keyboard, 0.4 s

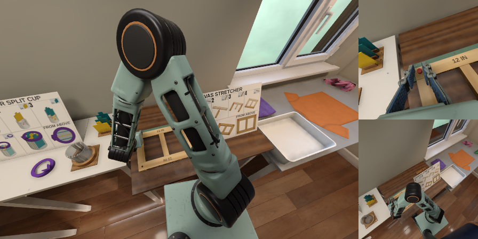R -245 585 379, -16 69 71, 98 0 22, 24. Base. Camera 643, 0 77 64, 100 0 0

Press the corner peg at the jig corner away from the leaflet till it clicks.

> r1 x24
